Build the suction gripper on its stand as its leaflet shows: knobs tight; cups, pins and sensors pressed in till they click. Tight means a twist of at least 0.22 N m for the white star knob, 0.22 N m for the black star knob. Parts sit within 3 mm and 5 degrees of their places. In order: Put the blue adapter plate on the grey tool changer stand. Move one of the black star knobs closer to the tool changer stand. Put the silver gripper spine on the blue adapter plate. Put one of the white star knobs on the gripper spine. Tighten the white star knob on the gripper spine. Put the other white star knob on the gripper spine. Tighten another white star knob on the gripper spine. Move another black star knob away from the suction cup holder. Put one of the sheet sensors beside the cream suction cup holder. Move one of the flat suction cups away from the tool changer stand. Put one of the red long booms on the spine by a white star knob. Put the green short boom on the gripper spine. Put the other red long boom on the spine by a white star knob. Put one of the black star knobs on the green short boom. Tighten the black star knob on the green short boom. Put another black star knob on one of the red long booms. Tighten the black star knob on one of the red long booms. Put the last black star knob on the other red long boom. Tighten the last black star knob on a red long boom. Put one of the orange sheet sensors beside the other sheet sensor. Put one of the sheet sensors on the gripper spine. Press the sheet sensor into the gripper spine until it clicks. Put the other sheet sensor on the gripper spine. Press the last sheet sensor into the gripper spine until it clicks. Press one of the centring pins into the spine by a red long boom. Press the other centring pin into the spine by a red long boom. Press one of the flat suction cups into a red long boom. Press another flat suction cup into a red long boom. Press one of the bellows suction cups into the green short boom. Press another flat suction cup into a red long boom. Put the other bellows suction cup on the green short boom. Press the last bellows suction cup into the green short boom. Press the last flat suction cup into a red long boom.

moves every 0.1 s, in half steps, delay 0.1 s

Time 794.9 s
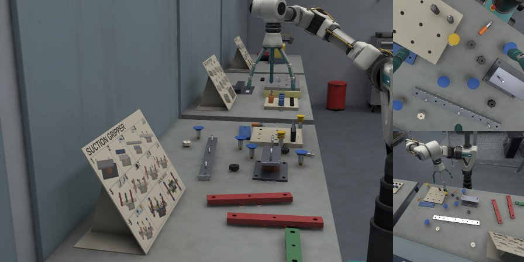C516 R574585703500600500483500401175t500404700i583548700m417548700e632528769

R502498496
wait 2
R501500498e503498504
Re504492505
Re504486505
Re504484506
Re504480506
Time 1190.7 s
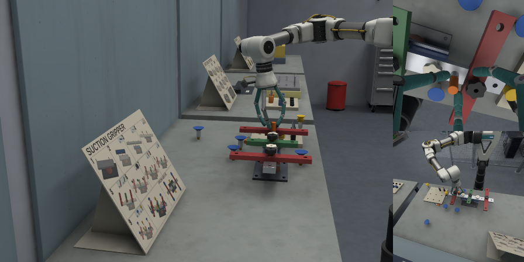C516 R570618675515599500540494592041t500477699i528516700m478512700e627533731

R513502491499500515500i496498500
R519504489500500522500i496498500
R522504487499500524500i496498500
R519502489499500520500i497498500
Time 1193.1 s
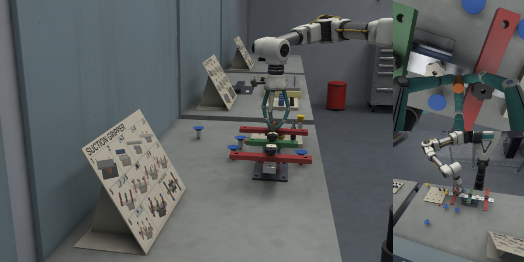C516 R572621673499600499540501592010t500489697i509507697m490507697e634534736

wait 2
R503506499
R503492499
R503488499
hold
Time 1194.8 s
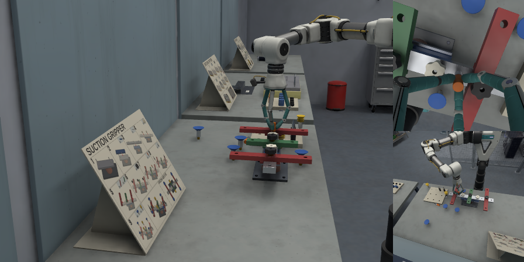C516 R573620673500600499540500592011t500488698i510506698m490506698e634534736

Rt500525490i469482484m531482484
hold
Rt500515495i481489492m519489492
R504488497t500503499i497498499m503498499
Rt500499500i501500500m499500500
Rt500499500i501501500m499501500
Rt500498499i501501499m499501499
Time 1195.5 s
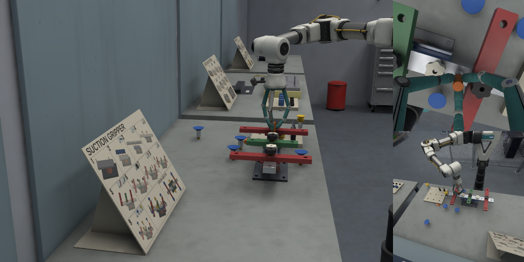C516 R573619673500600499540501592014t500486698i511506699m489507699e634534736

Ri501501499m498501499
Rt500493500i507504499m493504500
Rt500493502i507504501
Ri506503501m494503501
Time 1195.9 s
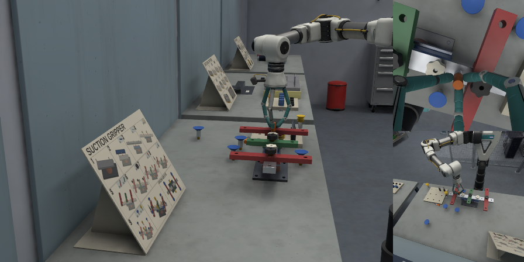C516 R573618673500600499540501592020t500483697i514508698m486509698e634534736

Rt500498501
Rt500499500
R502502496
hold
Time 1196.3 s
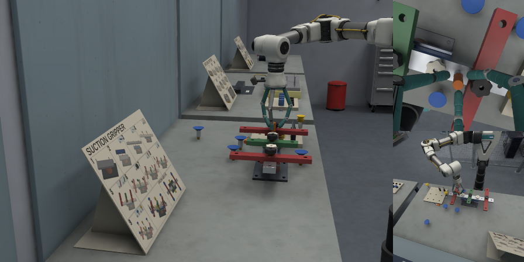C516 R573619673500600499540501592033t500477699i519511699m480512699e634534736

hold
hold
R501498498
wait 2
R502472496502504501500t500497500i503502500m497502500
R501448503502512501500
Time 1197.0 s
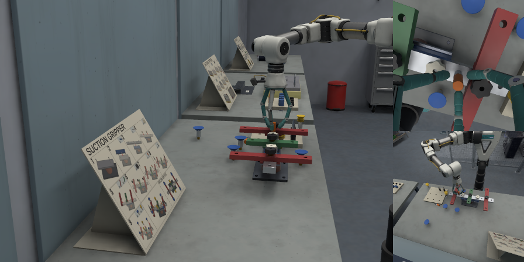C516 R573619673500600499540501592033t500477699i519511699m480512699e634534736

R487446534500536500500e522476514
R474464572500564500500
R462486606500584500500
R456500621500592500500
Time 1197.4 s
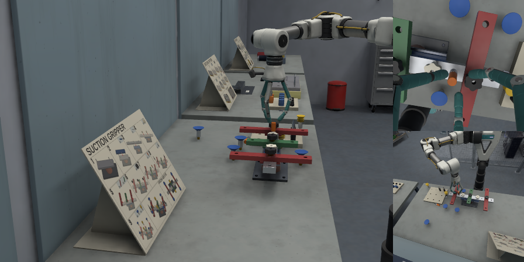C516 R571612677500600500555500583039t500474699i522513699m477513699e636531737

R454506625500594500500
R454508625502594501500
R454508625502594501500
R455508623502592501500
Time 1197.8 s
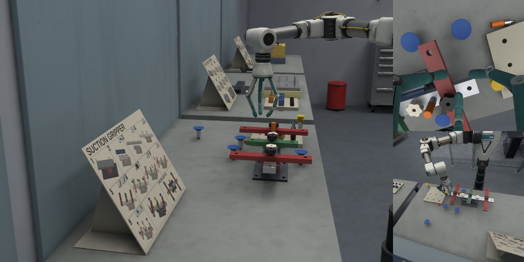C516 R563613698500600499590500543040t500474699i522513699m477513699e642532740

R458516618502594501500e500506500
R460528610502596501500e493508496
R466546593502598501500
R473564576502598501500
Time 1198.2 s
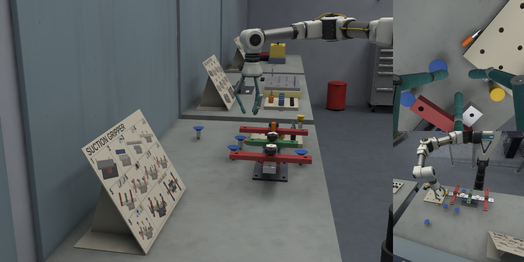C516 R555616719500600499599500490040t500474699i522513699m477513699e642533740

R481580555504594502500
R488592537504590502500
R495584518502574501500
R499568506502554501500
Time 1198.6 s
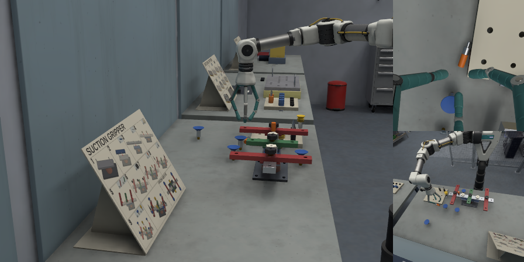C516 R551629730500600500579500439040t500474699i522513699m477513699e639538738

R502540501501532503500
hold
R502504496
hold
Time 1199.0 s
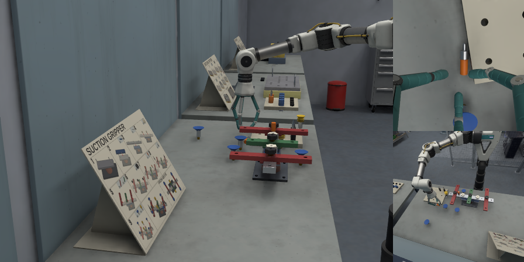C516 R551638731499600500562501422040t500474699i522513699m477513699e638541737

hold
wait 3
R502494496
hold
hold
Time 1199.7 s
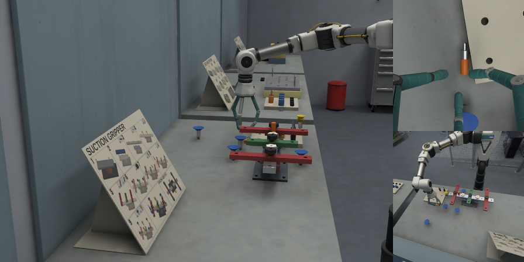C516 R551638731499600500562501421040t500474699i522513699m477513699e638542737

hold
hold
R501516498501500498500
R499536497
R498550495
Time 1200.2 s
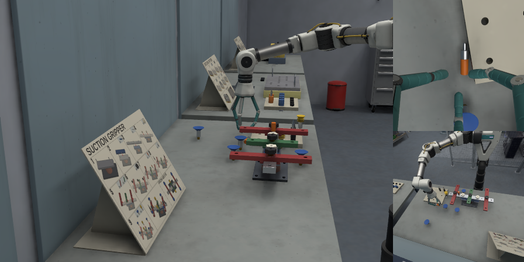C516 R551639731499600500562501421040t500474699i522513699m477513699e638542737

R498550495501500498500
R496538498
R496528500
R493518501
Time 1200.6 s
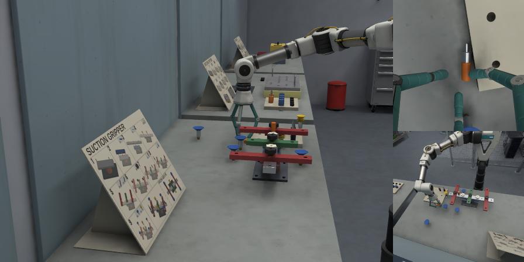C516 R550647731500600501562500421040t500474699i522513699m477513699e635545735

R492512503
R489510504
R487508503
R485506503
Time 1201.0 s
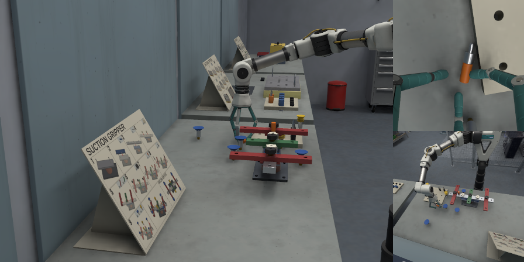C516 R548650732501600501562500421040t500474699i523514699m477513699e633547734

R485502503
R490498502
hold
hold
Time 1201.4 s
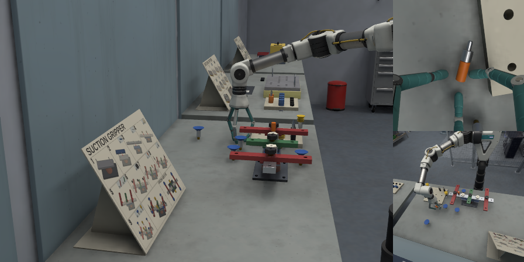C516 R546651733501600501562500421040t500474699i522513699m477513699e630548732

hold
hold
hold
hold
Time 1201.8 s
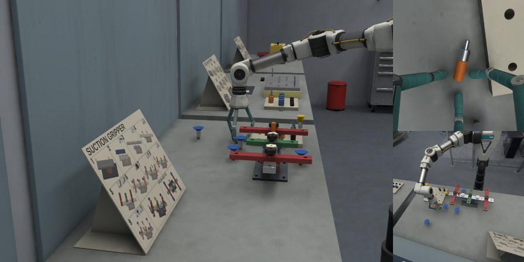C516 R545651733500600501562500421040t500474699i522513699m477513699e630548732

hold
R506498505500514500500
R509498513500526500500
R511498519500536500500
R511498519499536502500
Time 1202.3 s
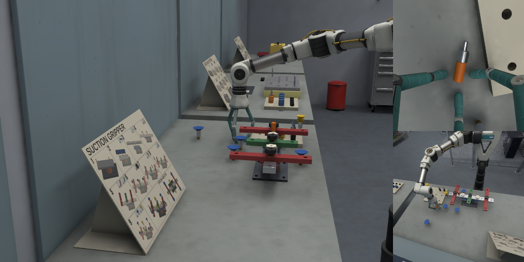C516 R546651734500600501557500418040t500474699i522513699m477513699e631548732

R508498511499526502500
R506498505
hold
hold
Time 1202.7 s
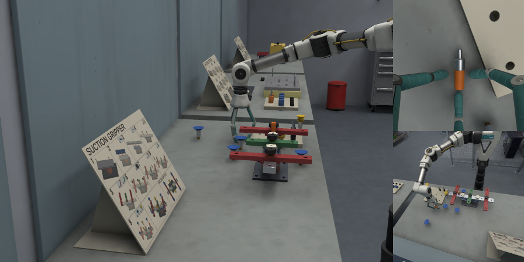C516 R547651736500600500543500410040t500474699i522513699m477513699e632549733

hold
Rt500503501i497498501
hold
Rt500504501i497498501
Rt500505500i496498501
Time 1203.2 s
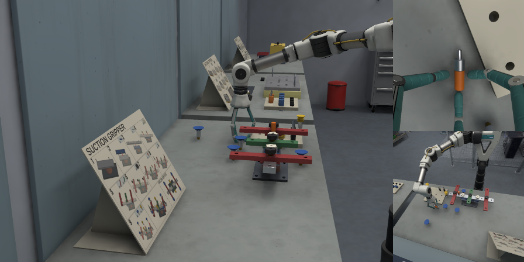C516 R547651736500600500542500409036t500476700i520512700m477513699e632549733

Rt500506500i496497501
Rt500506499i495497500
Rt500506499i494497499
Ri494496499
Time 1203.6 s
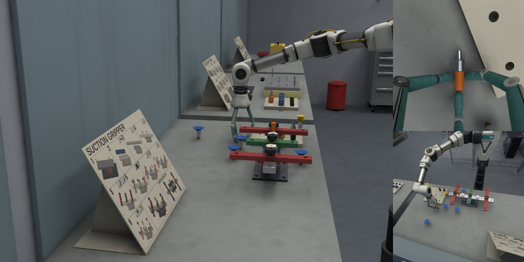C516 R547651736500600500542500409028t500484700i515509701m477513699e632549733

Rt500503500i494496499
Rt500504500
Rt500505500i495495499
Rt500506499i494494498
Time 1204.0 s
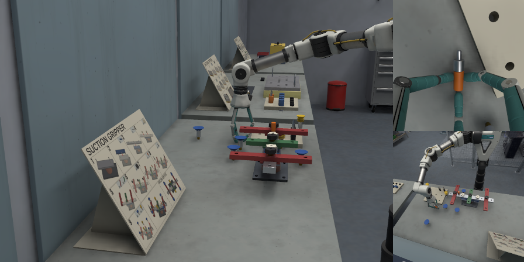C516 R547651736500600500542500409024t500486701i512508701m477513699e632549733

Rt500507498i494492497
hold
R502494496i494491497
R502490496
R502478496
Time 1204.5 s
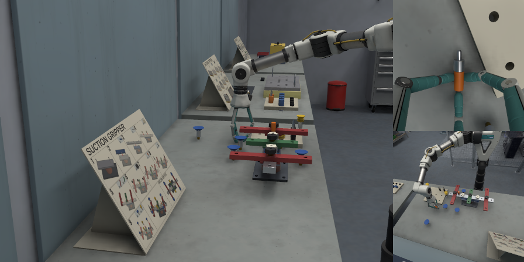C516 R547651736500600500542500409024t500486700i512508701m477513699e632549733

R501462498
R501452498e500476504
R502450496
R504462497
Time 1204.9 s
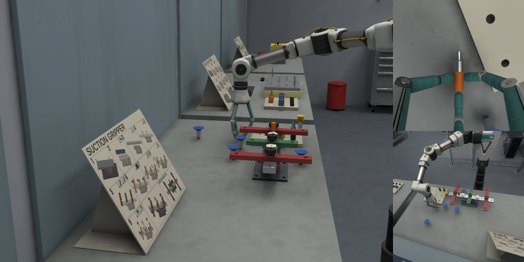C516 R547646736500600500542500409024t500486700i512508701m477513699e633546734

R504476497
hold
hold
hold
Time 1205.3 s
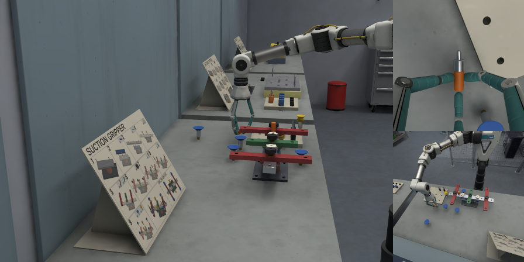C516 R547642736500600500542500409024t500486700i512508701m477513699e634543735

R507484486493494501500
R515472471483488503500
R525468455471480508500
R533472443463474510500
R537480436457470514500
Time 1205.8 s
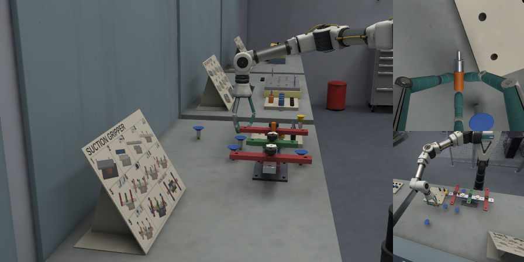C516 R549639732499600492547494412024t500486700i512508701m477513699e637543737

R536484433456468516500
R537488431455468518500
R537490431456470520500
R536504433458472521500
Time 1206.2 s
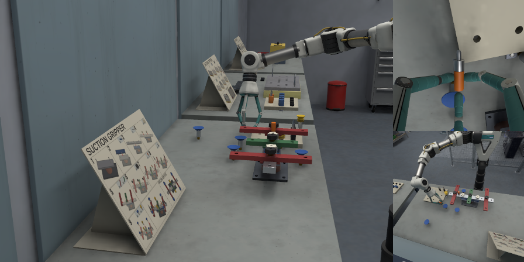C516 R554636720494595468563479426024t500486700i512508701m477513699e646546741

R533518440462476521500
R524536456471482517500
R515544474
R507534486491496504500
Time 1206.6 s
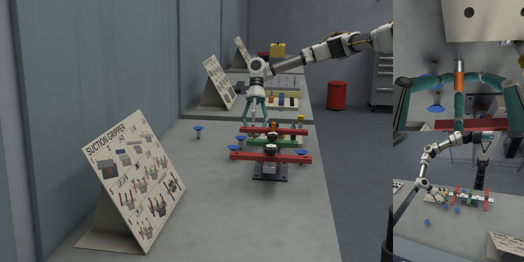C516 R559638709490584447576472441024t500486700i512508701m477513699e653552742

hold
hold
hold
hold
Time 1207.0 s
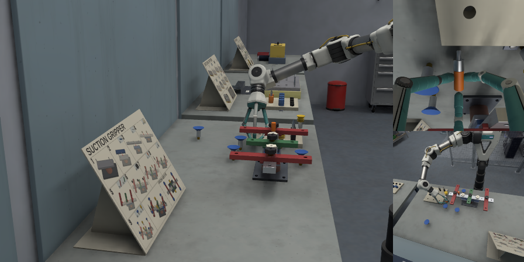C516 R560643707490582444578471444024t500486700i512508701m477513699e653555742

R505496512502500501500
R509496522504500502500
R509490527512500499500
R508486520521500497500
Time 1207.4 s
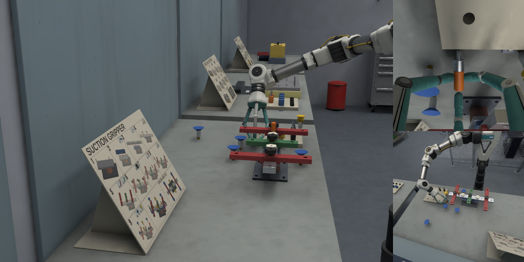C516 R560643710489582444578472444024t500486700i512508701m477513699e654555742

R504480511533500492500
R504478506543500490500
R504476506547500490500
R504478506549500491500
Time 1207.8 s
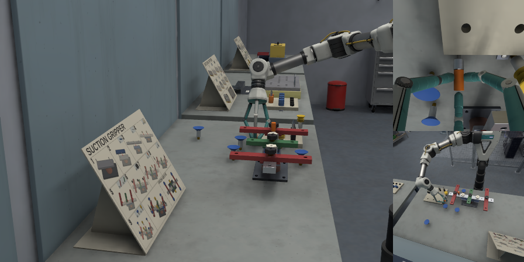C516 R561641713493592461577480439024t500486700i512508701m477513699e653550743

R503482508545500491500
R503486508540498491500
R503490508533500492500
R502492505528500494500
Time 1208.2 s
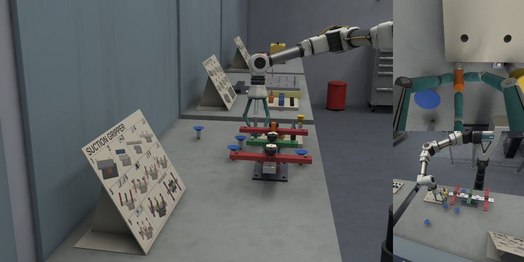C516 R562639717497599485576492436024t500486700i513507701m477513699e650545743

R503494504524500497500e477484493
R504496506520500497500
R505496512515500497500
R506498514
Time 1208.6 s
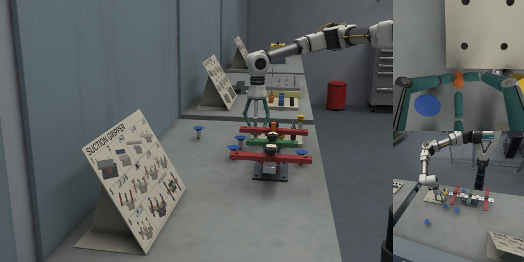C516 R562639719499600498576499435023t500487700i512507701m477513699e646542741

R503492508
R501484498
R499468493
R502460492
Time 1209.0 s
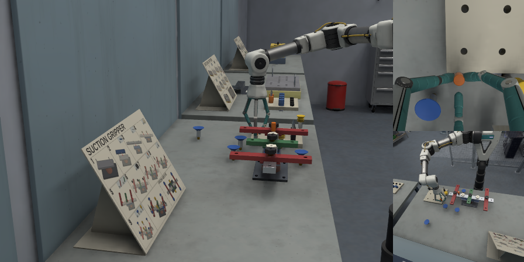C516 R562638720500600500576500435024t500487700i513508701m477513699e646541741

R501466494
R503480495
R502490496
hold
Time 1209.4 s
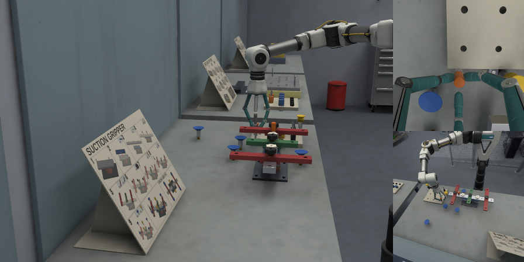C516 R562633720500600500576500435024t500486700i513508701m477513699e646540742

hold
hold
R502468496500506500500
R502438492500514500500
R500402478500524500500
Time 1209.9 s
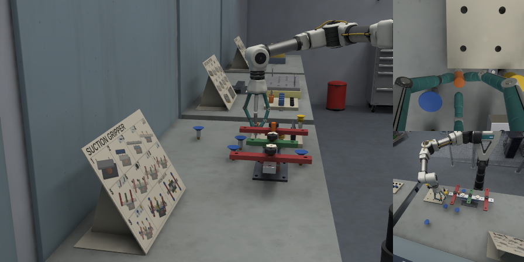C516 R562632720501600500576500435024t500486700i513508701m477513699e646539742

R499386457501530498500
R498392425501534498500
R496410397501536498500e463468485
R495436374501536498500
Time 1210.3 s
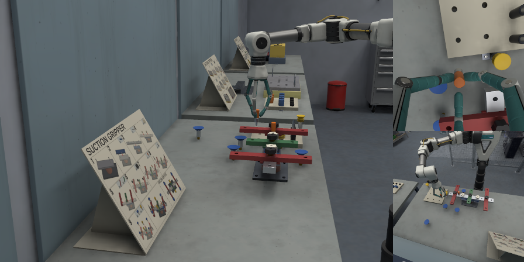C516 R562616714501600500565500424024t500486700i513508701m477513699e646534742

R496458363501534498500
R494472358499532497500
R495478356499532497500
R496480354499530497500
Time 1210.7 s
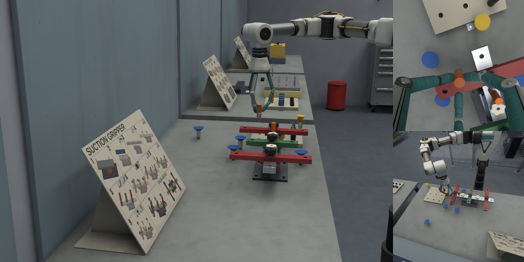C516 R561607693501600501548500412024t500486700i513508701m477513699e637531737

R496480354499530497500
R496480354499530497500e425490444
R496480354501532498500e423486436
R496480354500532500500
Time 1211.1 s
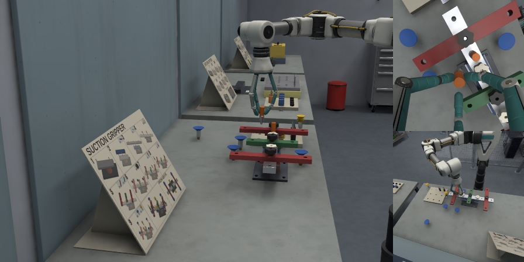C516 R560604669503600500532499405024t500487700i513508701m477513699e623530728

R496482354500530500500
R495480356500530500500
R494482358501530498500
R495492360501532498500
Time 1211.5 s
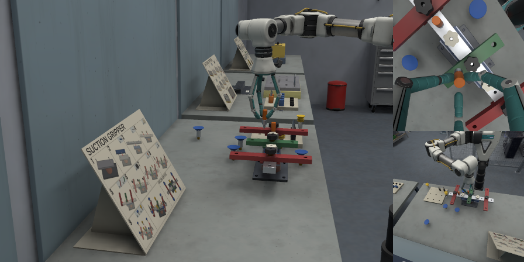C516 R559602645503600500514500401024t500486700i513508701m477513699e610528715

R495506369498532499500
R498530389498534499500
R498552416500532500500
R499564448500526500500
